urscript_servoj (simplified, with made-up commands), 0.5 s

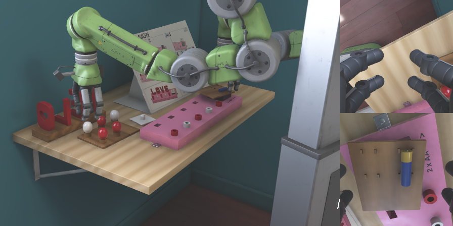R joints 10 -10 68 43 138 127 -53, 513 -258 94, 0 5 -100, -100 2 0, 116, tips 18 -66 147, 18 65 147, -18 66 147, -18 -65 147. L joints 33 -27 86 54 120 149 -107, 405 405 176, 0 0 -100, 97 -23 0, 30, tips 18 23 147, 18 -23 147, -18 -23 147, -18 23 147. Torso joints 760. Base. Camera -691 1073 732, 68 -61 -40, -65 -76 4
right: servoj([0.1684, -0.1791, 1.1880, 0.7573, 2.4030, 2.2190, -0.9312])
right: rq_move(21)
right: set_thumb([0.018, -0.066, 0.147])
right: set_index([0.018, 0.065, 0.147])
right: set_middle([-0.018, 0.066, 0.147])
right: set_ring([-0.018, -0.065, 0.147])
left: servoj([0.5729, -0.4634, 1.5033, 0.9341, 2.0864, 2.5935, -1.8648])
left: rq_move(195)
left: set_thumb([0.018, 0.023, 0.147])
left: set_index([0.018, -0.023, 0.147])
left: set_middle([-0.018, -0.023, 0.147])
left: set_ring([-0.018, 0.023, 0.147])
set_torso([0.760])
set_base([0.000, 0.000, 0.0000])

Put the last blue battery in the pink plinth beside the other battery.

right: servoj([0.1322, -0.1475, 1.1695, 0.7441, 2.3736, 2.2074, -0.8949])
right: set_index([0.018, 0.066, 0.147])
right: set_ring([-0.018, -0.066, 0.147])
left: rq_move(194)
set_base([0.000, 0.000, 0.0004])
